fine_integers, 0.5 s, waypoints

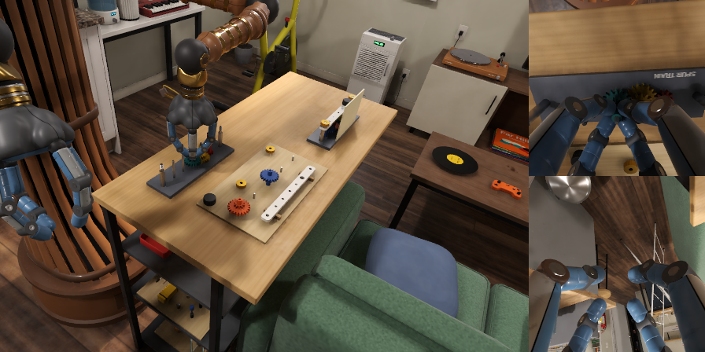R 612 -436 248, 54 -19 -82, 84 23 49, 49, tips 0 -35 179, 34 0 179, 0 34 179, -34 0 179. L 515 29 65, 0 -1 -100, -60 80 -1, 10, tips 0 15 179, 16 0 179, 0 -14 180, -14 1 179. Camera 1039 -658 703, -30 71 -64, 88 47 11
61213,-43630,24842,16347,19643,2734,4916,0,-3460,17918,3376,-14,17901,3,3416,17896,-3419,-14,17897,51533,2934,6521,9984,-29763,108,974,0,1517,17903,1554,39,17909,17,-1418,17977,-1405,55,17918

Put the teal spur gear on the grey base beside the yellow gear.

61189,-43592,24824,16346,19642,2726,4894,0,-3454,17920,3429,-14,17939,2,3429,17940,-3432,-14,17941,51534,2925,10521,10236,-30252,956,2922,0,2595,17826,2605,40,17819,18,-2556,17885,-2545,52,17825
